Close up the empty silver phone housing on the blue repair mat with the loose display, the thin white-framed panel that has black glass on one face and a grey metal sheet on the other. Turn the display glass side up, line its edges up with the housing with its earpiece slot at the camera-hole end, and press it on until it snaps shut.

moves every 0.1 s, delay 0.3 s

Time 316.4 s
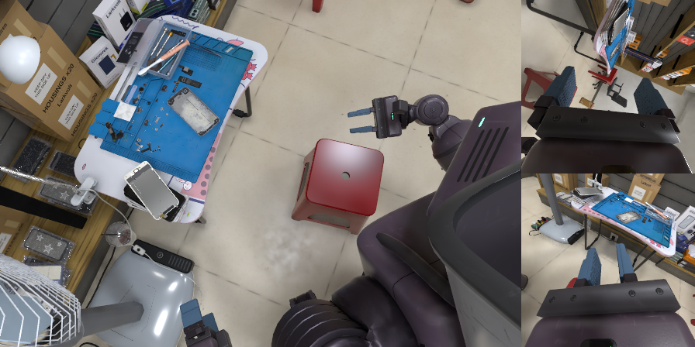C574 R549711345403522493484459590028e651708282 L461721238465540585481408535094e527654146

R489490498518496503500 L498501507487506514500
R489491498519496504500 L497501506487506514500
R489491498519496504500 L498501507487507513500
R490491498518496504500 L499501507486507513500
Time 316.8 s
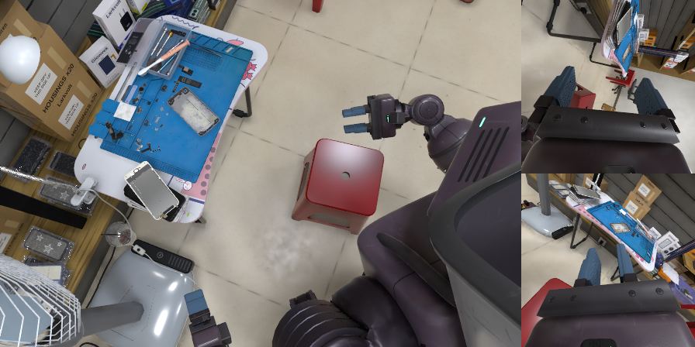C574 R545707344402519493482437576028e649709284 L460722241463547580502414551094e520651144

R489490498518496503500 L498502507486507513500
R489490498519497503500 L498501506486508512500
R489490499519497504500 L498501506486508512500
R489491498519497504500 L498501506486509512500
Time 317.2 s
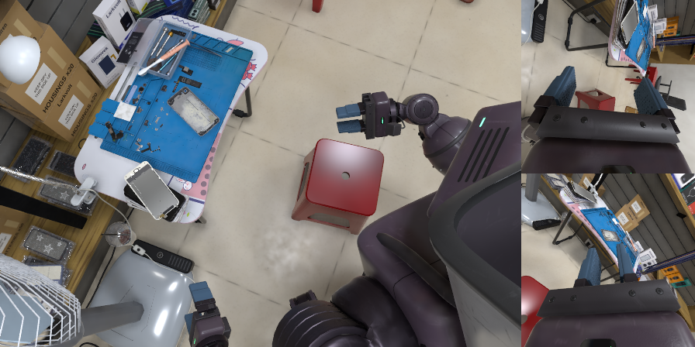C574 R541703343402516492482419556028e648709286 L459722244460555574523428566094e502645143

R489491498518497504500 L498502507486509512500
R489491498518498504500 L498502507486509511500
R490491498518498504500 L499501507486509511500
R491492498517498503500 L499501506486509510500
